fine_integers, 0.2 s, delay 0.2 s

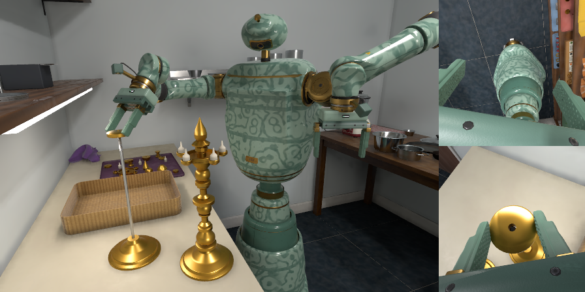R 669 -55 373, 70 12 -71, 17 -98 0, 53. L 257 365 284, -1 -1 -100, 57 -82 0, 110. Base. Camera 1003 593 523, -71 -64 -28, -66 75 -3
66895,-5460,37304,-28294,-2438,-11707,5319,25678,36476,28370,29947,9432,-179,11000,0,0,0

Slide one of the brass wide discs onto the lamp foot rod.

66830,-5506,35274,-28284,-2446,-11731,4312,25624,36467,28393,29947,9431,-172,11000,-7,3,-2
